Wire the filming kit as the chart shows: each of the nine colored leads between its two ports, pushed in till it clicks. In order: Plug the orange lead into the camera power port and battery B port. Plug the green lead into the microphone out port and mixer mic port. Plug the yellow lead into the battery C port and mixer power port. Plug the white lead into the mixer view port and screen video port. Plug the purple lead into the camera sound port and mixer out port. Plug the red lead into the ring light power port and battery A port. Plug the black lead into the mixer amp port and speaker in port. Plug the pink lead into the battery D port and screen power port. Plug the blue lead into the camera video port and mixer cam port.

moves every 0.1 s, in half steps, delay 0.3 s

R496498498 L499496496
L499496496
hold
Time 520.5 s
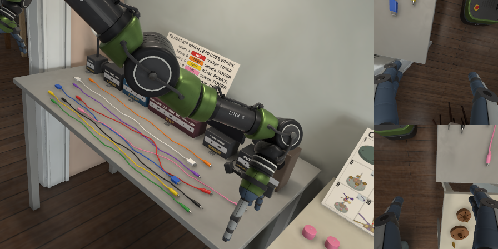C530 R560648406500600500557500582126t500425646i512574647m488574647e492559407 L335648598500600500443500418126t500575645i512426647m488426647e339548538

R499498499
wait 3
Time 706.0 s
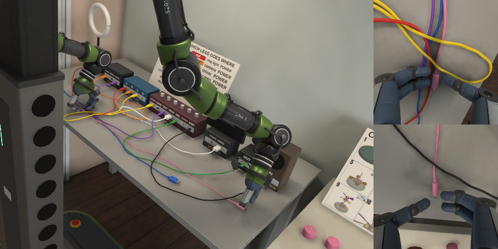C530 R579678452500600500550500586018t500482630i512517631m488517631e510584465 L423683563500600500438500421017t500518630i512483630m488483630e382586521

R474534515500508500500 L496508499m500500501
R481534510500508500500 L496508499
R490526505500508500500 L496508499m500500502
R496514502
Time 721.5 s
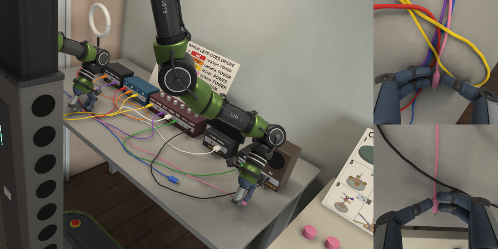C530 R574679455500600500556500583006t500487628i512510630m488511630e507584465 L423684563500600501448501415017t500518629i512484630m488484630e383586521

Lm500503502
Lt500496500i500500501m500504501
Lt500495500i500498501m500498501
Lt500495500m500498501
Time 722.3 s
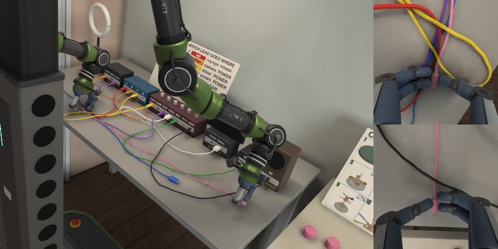C530 R574679455500600500556500583006t500487628i512510630m488511630e507584465 L423684563500600501447501415009t500511629i512484629m488484629e383586521

L494510495t500496498m500504500
hold
hold
hold
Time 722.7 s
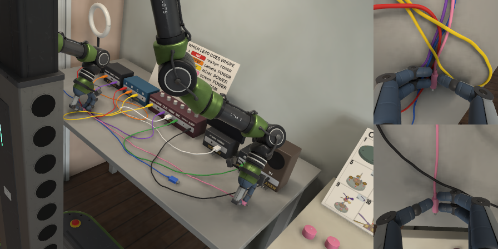C530 R574679455500600500556500583006t500487628i512510630m488511630e507584465 L423684564500600501447501415006t500510628i512486628m488486629e383586521

L492506494
L492504494
L492502494
Lm500504500
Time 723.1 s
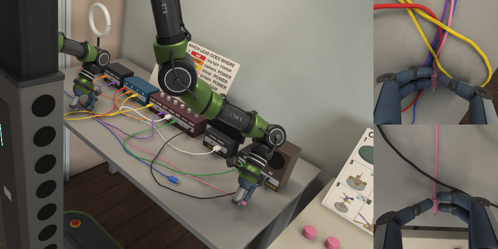C530 R574679455500600500556500583006t500487628i512510630m488511630e507584465 L423684564501600501447501415006t500509627i512486628m488486629e383586521

L494498495
L495494496i500503500
L497486497i500502500
L498480499t500499500i500501500m500502499
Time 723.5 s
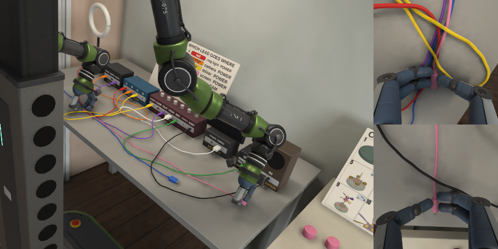C530 R574679455500600500556500583006t500487628i512510630m488511630e507585465 L422684563500600501447501415006t500509627i512487629m488486630e383586520

L498476499m500502499
L498478499
L498484499t500499500i500501500m500502500
Lt500498500i500502500m500502500
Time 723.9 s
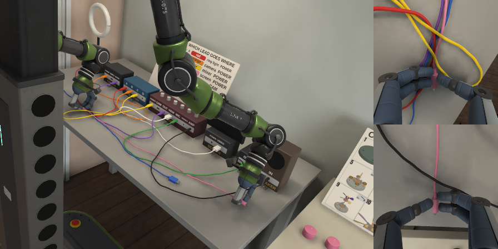C530 R574679455500600500556500583006t500487628i512510630m488511630e507584465 L422681563500600500447500415004t500509628i512488630m488488629e382586519

Lt500498502i500504501m500503501
L497500500t500498502m500504501
Lt500498502i500504501
Li500505500m500504500
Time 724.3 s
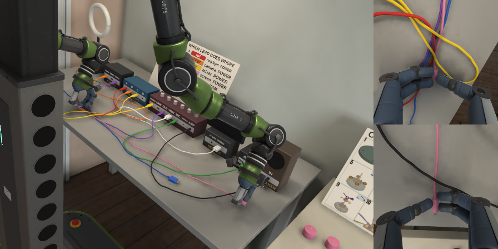C530 R574679455500600500556500583006t500487628i512510630m488511630e507584465 L422679563500600500447500415000t500507628i512490630m488490630e381585519

Lt500499500i500501500m500501500
Lt500497498i500502499m500502499
Lt500495496i500503498m500503498
L497498500t500496497i500502498
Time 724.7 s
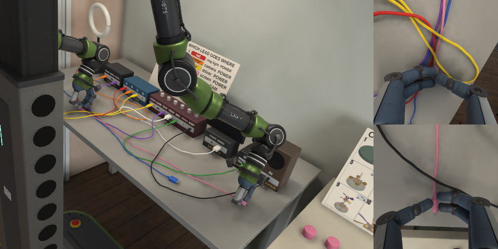C530 R574679455500600500556500583006t500487628i512510630m488511630e507584465 L422679563500600500447500415000t500504629i512494630m488494630e381585519

L493496502t500503500i500497500m500497500
L488492505t500511501i500491501m500491501
L481490510t500514501i500489501m500489501
L478492513i500492501
L480496512
L484498507
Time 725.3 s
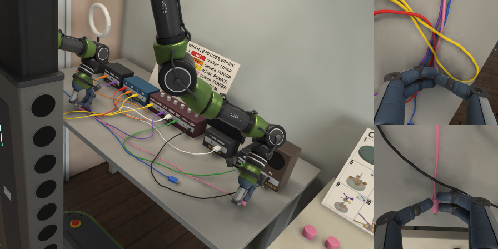C530 R574679455500600500556500583006t500487628i512510630m488511630e507584465 L421678564500600500447500415007t500512629i512488630m488488630e382585518

L488500505
L490502505
hold
hold
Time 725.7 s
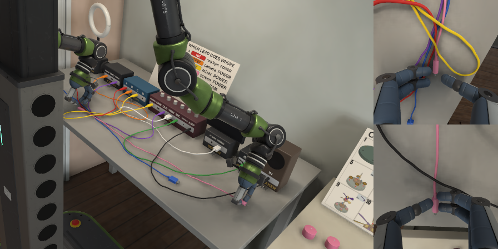C530 R574679455500600500556500583006t500487628i512510630m488511630e507584465 L419678566500600500447500415017t500518629i512484631m488484630e383585517

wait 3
L498506499
L500514497500496500500
L500522497500494500500
L500526497500492500500
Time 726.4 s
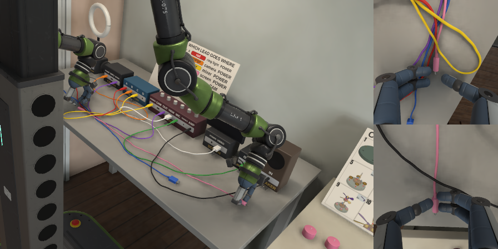C530 R574679455500600500556500583006t500487628i512510630m488511630e507584465 L418678566500600500447500415017t500518629i512484631m488483630e383585517

L501524498
L501518498500494500500
L507510495
L513504490
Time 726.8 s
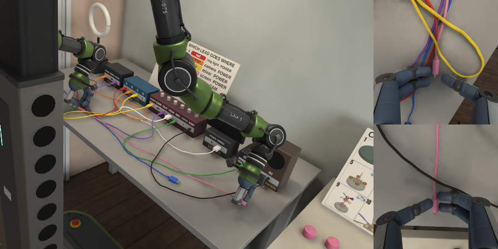C530 R574679455500600500556500583006t500487628i512510630m488511630e507584465 L418682566500600500450500414017t500518629i512484631m488483630e384586518

L519500487
L519500487
L515500489498500499500
L511500493i500499500
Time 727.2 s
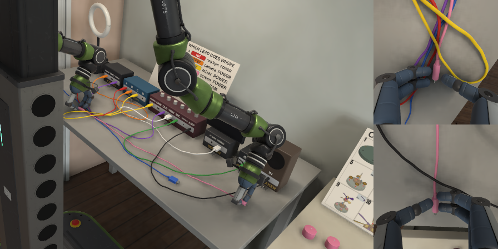C530 R574679455500600500556500583006t500487628i512510630m488511630e507584465 L420683565500600500451500413017t500518629i512484631m488483630e384586519

L507500495
hold
hold
hold
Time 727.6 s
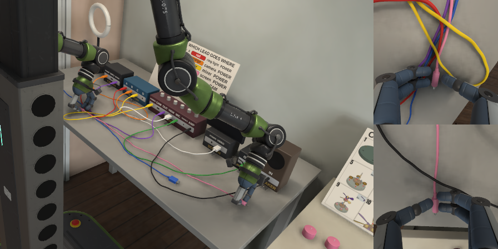C530 R574679455500600500556500583006t500487628i512510630m488511630e507584465 L423683563500600500451500413017t500518629i512484631m488483630e383586520

L496504499500502500500
L496508499500504500500
L496510499500506500500
L494510498500506500500
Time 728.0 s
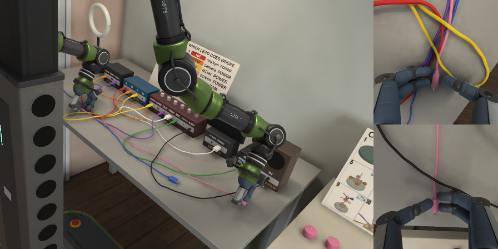C530 R574679455500600500556500583006t500487628i512510630m488511630e507584465 L423684563500600500451500413017t500518629i512483630m488483630e383586521

L494510498500506500500
Lt500496501i500502502m500504501
L495510496t500496501i500499502
Lt500496501m500504501
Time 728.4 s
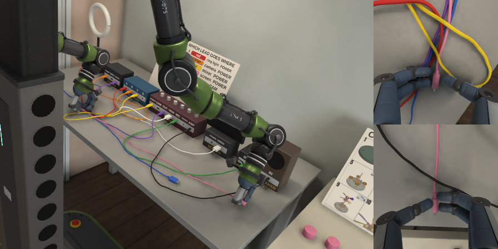C530 R574679455500600500556500583006t500487628i512510630m488511630e507584465 L423684563500600500449500414017t500518629i512483629m488484630e383586521

Lt500496501m500505500
Lt500496500m500506499
Lt500501500m500503499
Lt500499499i500501501
